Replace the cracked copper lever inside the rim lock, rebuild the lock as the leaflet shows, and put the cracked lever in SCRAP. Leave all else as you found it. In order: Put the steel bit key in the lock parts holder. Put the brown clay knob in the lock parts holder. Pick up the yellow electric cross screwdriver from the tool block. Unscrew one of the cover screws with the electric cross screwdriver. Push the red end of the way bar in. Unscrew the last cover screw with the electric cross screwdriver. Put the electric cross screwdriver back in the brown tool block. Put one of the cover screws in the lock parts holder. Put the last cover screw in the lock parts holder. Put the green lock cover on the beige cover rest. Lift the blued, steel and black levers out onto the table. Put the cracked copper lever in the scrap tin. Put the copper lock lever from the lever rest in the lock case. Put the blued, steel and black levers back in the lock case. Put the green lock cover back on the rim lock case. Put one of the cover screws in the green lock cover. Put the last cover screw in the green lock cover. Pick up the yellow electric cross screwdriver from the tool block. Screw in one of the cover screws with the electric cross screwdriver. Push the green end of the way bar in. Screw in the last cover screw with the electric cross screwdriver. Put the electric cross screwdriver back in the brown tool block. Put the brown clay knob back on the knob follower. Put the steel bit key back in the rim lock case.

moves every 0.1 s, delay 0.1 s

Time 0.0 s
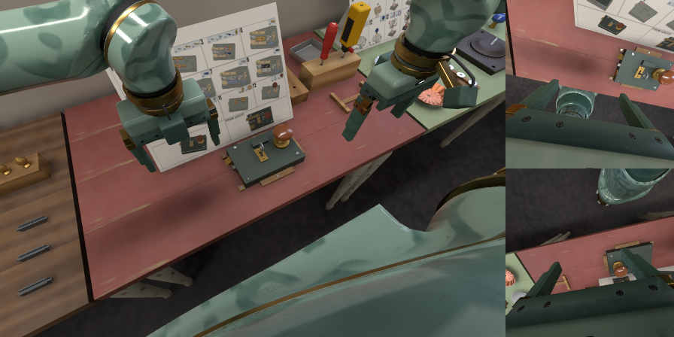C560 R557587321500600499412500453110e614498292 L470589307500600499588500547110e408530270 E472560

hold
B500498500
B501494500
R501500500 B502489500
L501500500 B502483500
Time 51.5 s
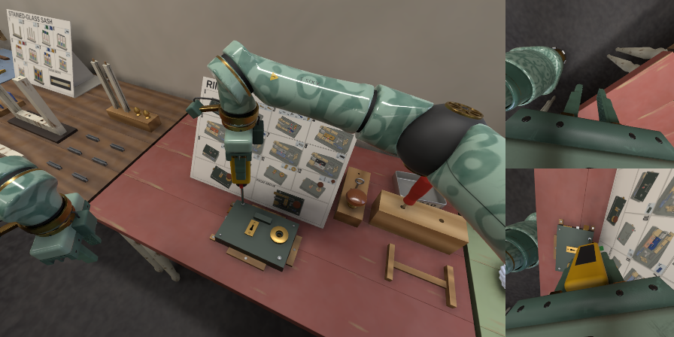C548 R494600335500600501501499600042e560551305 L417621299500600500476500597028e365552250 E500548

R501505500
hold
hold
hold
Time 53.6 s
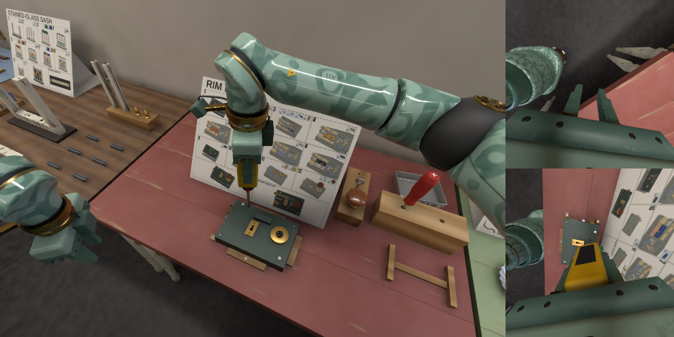C548 R499595327500600501501499600042e566548305 L417621299500600500476500597028e365552250 E500548

R530496451498500499500
R530499452
R527502455
R521503465
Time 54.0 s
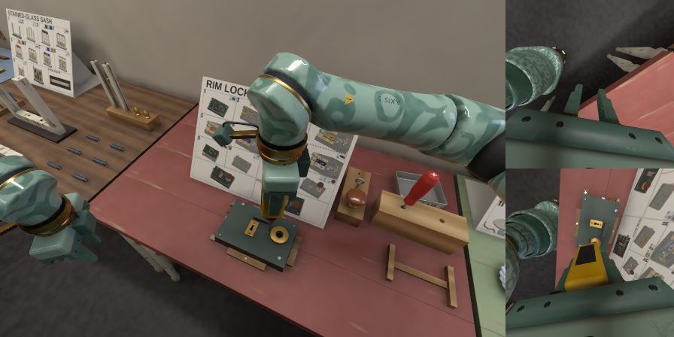C548 R512594305500600501501499600042e584552301 L417621299500600500476500597028e365552250 E500548

R514502477
R507501488
hold
hold
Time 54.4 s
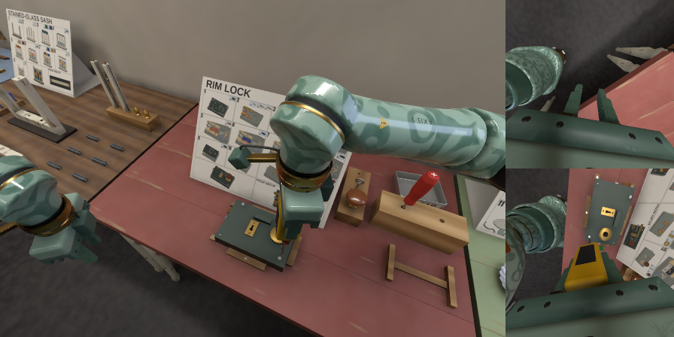C548 R516595299500600500501500600042e587553299 L417621299500600500476500597028e365552250 E500548

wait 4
R499501500
R497506500
R497511500
R499512500
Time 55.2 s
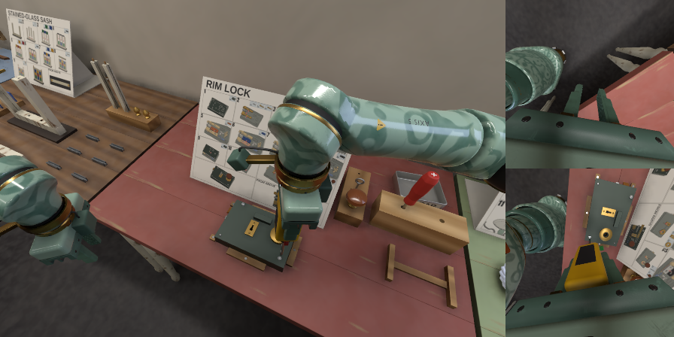C548 R515596299500600499501501600042e587554299 L417621299500600500476500597028e365552250 E500548

R500510500
R500507500
R500506500
hold
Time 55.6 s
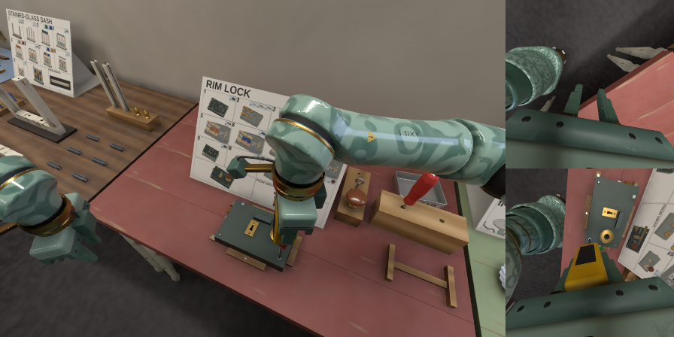C548 R515600300500600500501500600042e586556299 L417621299500600500476500597028e365552250 E500548

R500505500
R500504500
hold
hold
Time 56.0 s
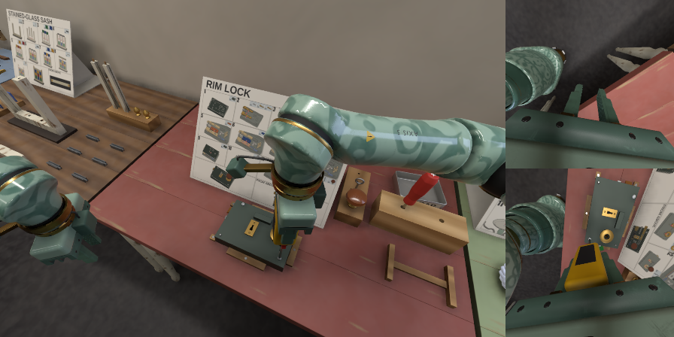C548 R515600300501600499501501600042e586556299 L417621299500600500476500597028e365552250 E500548

hold
R501504500
hold
R500504500
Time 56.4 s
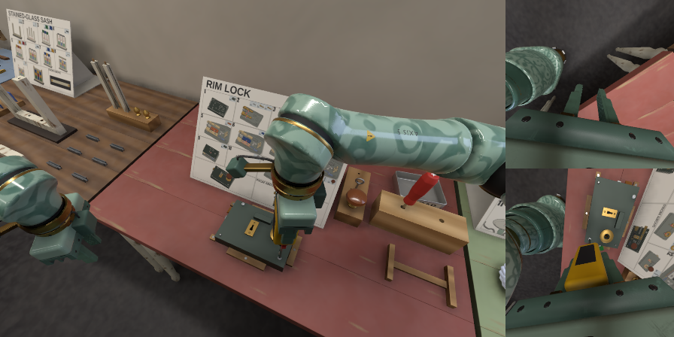C548 R515600300500600499501501600042e587556299 L417621299500600500476500597028e365552250 E500548

hold
hold
hold
hold
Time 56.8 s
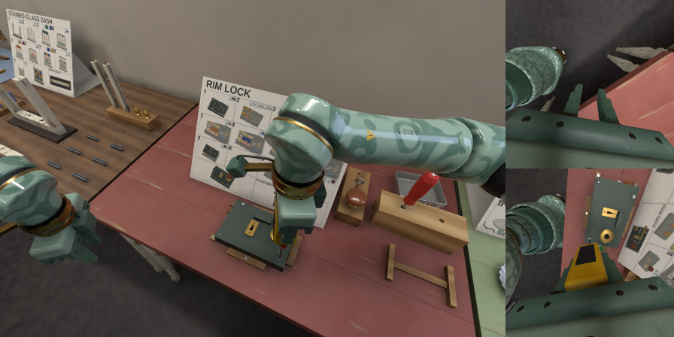C548 R515600300501600499501501600042e586556299 L417621299500600500476500597028e365552250 E500548

hold
R500504500
hold
hold
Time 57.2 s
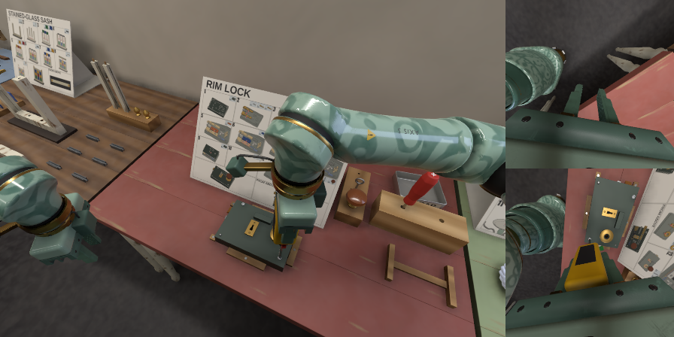C548 R515600300501600499501501600042e586556299 L417621299500600500476500597028e365552250 E500548

R501504500
hold
R500504500
hold
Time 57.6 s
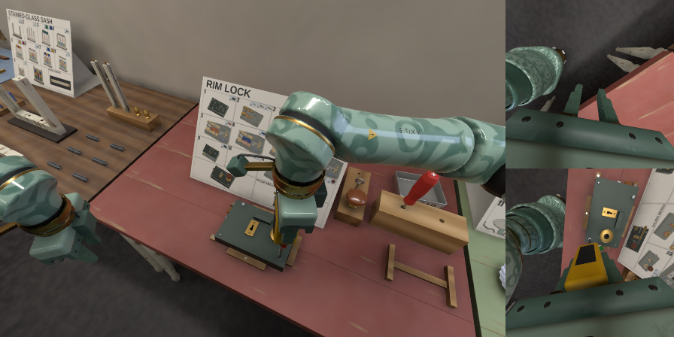C548 R515599300500600499501501600042e587556299 L417621299500600500476500597028e365552250 E500548

hold
hold
hold
hold
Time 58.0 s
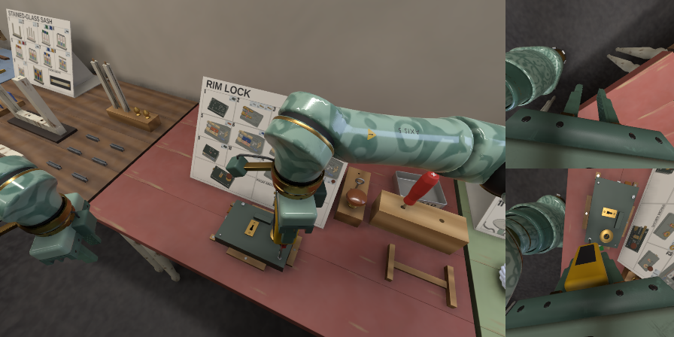C548 R515599300501600500501500600042e586556299 L417621299500600500476500597028e365552250 E500548

hold
hold
R500499499
R501495499
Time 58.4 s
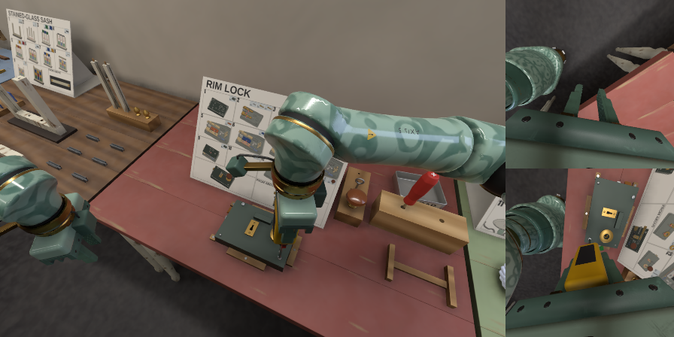C548 R515599300501600500501500600042e586556299 L417621299500600500476500597028e365552250 E500548

R500490500
R500488499
R500492499
hold
